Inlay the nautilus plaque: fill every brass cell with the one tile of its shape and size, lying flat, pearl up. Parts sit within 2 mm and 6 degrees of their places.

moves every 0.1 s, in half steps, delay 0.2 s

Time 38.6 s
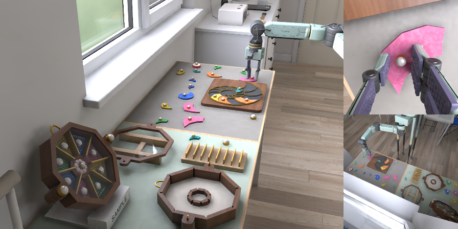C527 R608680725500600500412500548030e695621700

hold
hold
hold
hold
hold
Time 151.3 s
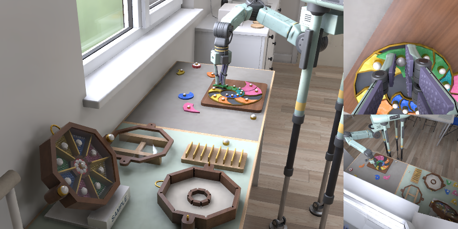C527 R561673687500600500595500532012e608604764

R500510500
R500510500
R500508500
R500506500
hold
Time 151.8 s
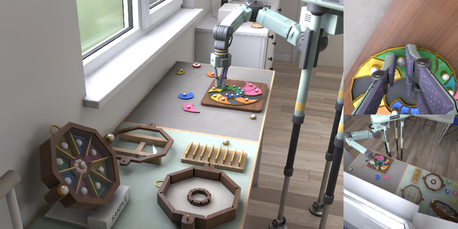C527 R561676687500600500595500532012e608606764

hold
R500500500500500500510
R500500500500500500507
hold
hold
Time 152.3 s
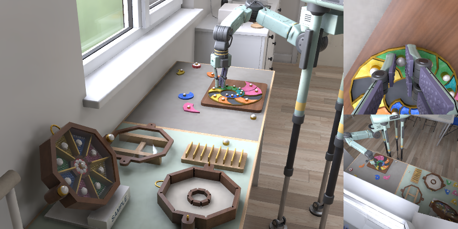C527 R561676687500600500595500532019e608606764

hold
hold
R500486500
R496472499500500500511
R481460494500502500500
R462458485500506500500
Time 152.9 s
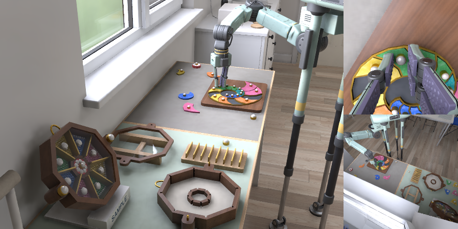C527 R561673687500600500595500532020e608604764

R437468474500510500500
R413478465500514500500
R403490462500516500500
R402498463501516502500
R402508463501516502500
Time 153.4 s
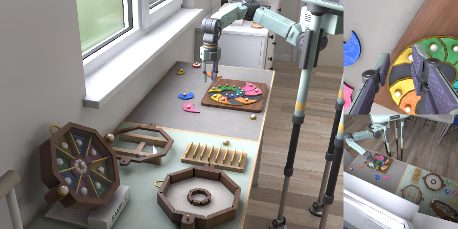C527 R543666681501600500597499522031e598602752

R407520465501516502500
R421530471501514502500
R440536478501510502500
R462534485
R481530494499504503500
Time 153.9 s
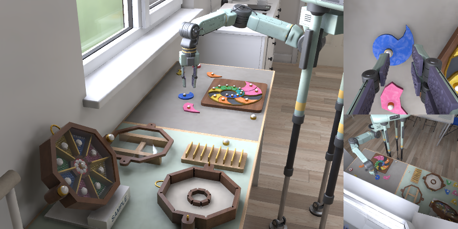C527 R521671672501600500600499510031e586608734

R493516498
R498506501501500502500
hold
hold
R501510497
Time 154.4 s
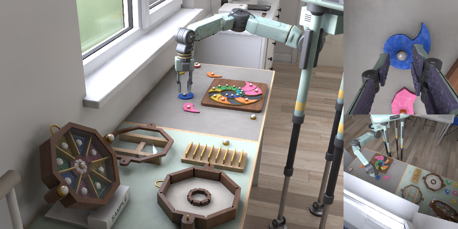C527 R518675671500600500600500509031e585610732

R503518497
R503522497
R502520499500502500500
R500514500
hold
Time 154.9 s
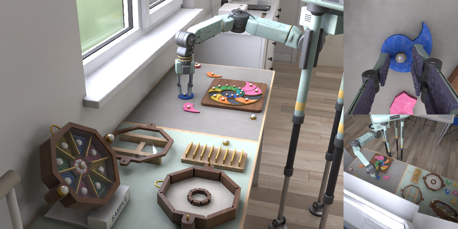C527 R519679671500600500600500508031e585612732

R500502500
R500502500500500500470
hold
hold
hold
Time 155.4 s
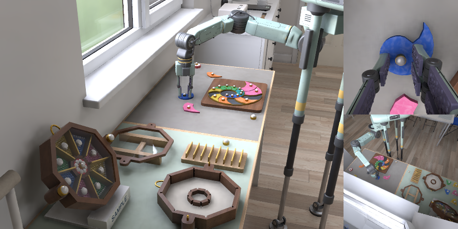C527 R519680671500600500600500508027e585612732

hold
hold
hold
hold
hold
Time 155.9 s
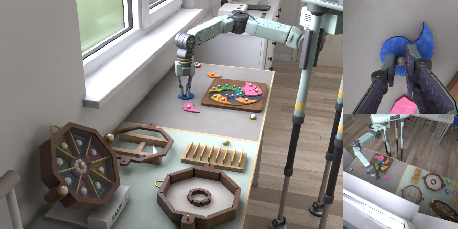C527 R519680671500600500600500508013e585612732

hold
R500482500
R500464500500498500500
R503444501500494500500
R511438501500486500500
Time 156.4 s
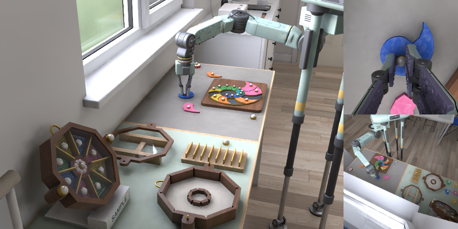C527 R519676671500600500600500508013e585611732

R523450501500462500500e512484517
R537470503500440500500
R544482505500428500500
R547486503499426498500
R547490502499426498500
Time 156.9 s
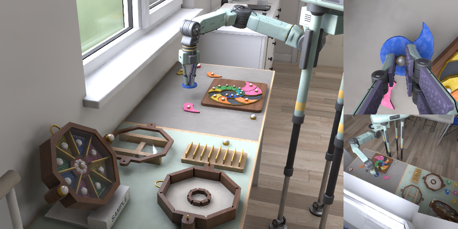C527 R526665672499600500589501546013e588606737

R542494501499428498500
R545496502500428500500
R545496502500428500500
R546498504502428499500
R543498503501428497500
